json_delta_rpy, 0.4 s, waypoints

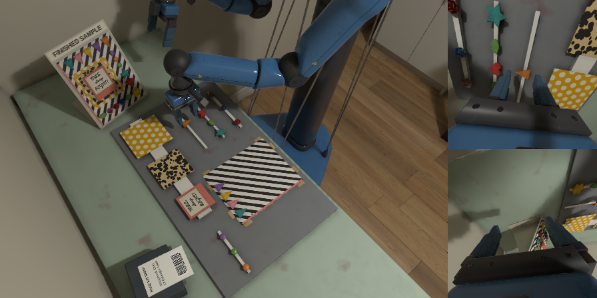R 397 -326 953, 37 0 -93, 0 100 0, 94. L 479 -44 858, 0 0 -100, 100 1 0, 47. Base. Camera 768 560 1692, -32 -43 -84, -81 59 0

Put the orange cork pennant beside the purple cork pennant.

{"left": {"position": {"x": 0.6, "y": 0.7, "z": -28.7}}, "base": {"forward": 0.1, "left": 0.1, "turn_left": 0.0}}
